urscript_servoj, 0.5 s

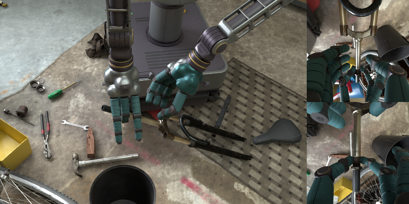R joints 12 82 -18 98 -4 -13 -12, 566 -304 360, 15 0 -99, 99 3 15, 15, tips 0 -28 232, 37 125 232, 0 15 234, -37 124 232. L joints 38 107 39 88 62 -30 70, 561 -153 372, 8 -51 -86, 99 0 10, 53, tips 0 42 231, 37 -39 234, 0 -39 234, -37 -41 234. Torso joints 20. Camera 1372 -420 1402, -62 18 -76, 20 98 7
servoj([0.2082, 1.4252, -0.3180, 1.7062, -0.0644, -0.2184, -0.2112]) # right
rq_move(236) # right
set_thumb([0.000, -0.028, 0.232]) # right
set_index([0.037, 0.125, 0.232]) # right
set_middle([0.000, 0.015, 0.234]) # right
set_ring([-0.037, 0.124, 0.232]) # right
servoj([0.6577, 1.8723, 0.6751, 1.5442, 1.0897, -0.5174, 1.2216]) # left
rq_move(188) # left
set_thumb([0.000, 0.042, 0.231]) # left
set_index([0.037, -0.039, 0.234]) # left
set_middle([0.000, -0.039, 0.234]) # left
set_ring([-0.037, -0.041, 0.234]) # left
set_torso([0.020])

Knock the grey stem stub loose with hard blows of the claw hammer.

servoj([0.2098, 1.4161, -0.3158, 1.7132, -0.0679, -0.2140, -0.2126]) # right
rq_move(255) # right
set_thumb([0.000, -0.009, 0.224]) # right
set_index([0.037, 0.125, 0.233]) # right
set_middle([0.000, -0.011, 0.221]) # right
servoj([0.4205, 1.9532, 0.5254, 1.2795, 1.2036, -0.3050, 1.2828]) # left
rq_move(186) # left
set_thumb([0.000, 0.043, 0.231]) # left
set_index([0.037, -0.040, 0.234]) # left
set_middle([0.000, -0.040, 0.234]) # left
set_ring([-0.037, -0.039, 0.234]) # left
